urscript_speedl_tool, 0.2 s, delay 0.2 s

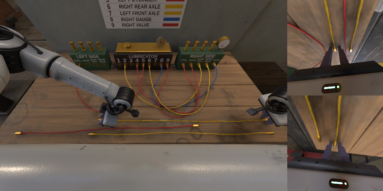R 626 501 178, 57 82 -2, 2 0 100, 24. L -212 502 177, -58 82 0, -1 -1 -100, 24. Base. Head 0 57. Camera 519, 0 84 54, 100 0 0

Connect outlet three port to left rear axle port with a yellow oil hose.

speedl(in_tool([0.000, 0.000, 0.000, 0.00, 0.00, 0.00]), a=5) # right
rq_move(254) # right
speedl(in_tool([0.000, 0.000, 0.000, 0.00, 0.00, 0.00]), a=5) # left
rq_move(246) # left
set_base([0.000, 0.000, 0.00])
set_head([0.00, 0.00])
